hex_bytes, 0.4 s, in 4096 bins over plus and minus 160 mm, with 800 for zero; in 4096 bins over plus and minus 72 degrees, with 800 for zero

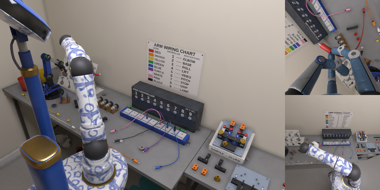R -291 609 1212, 38 87 31, -92 32 25, 14, tips 0 28 102, 8 1 143, -8 1 144. Base. Camera 1841, 0 53 85, 100 -1 0

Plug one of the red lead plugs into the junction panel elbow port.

7CB7DF7B08087DE7D8FFF800800800800800800800800800800800800
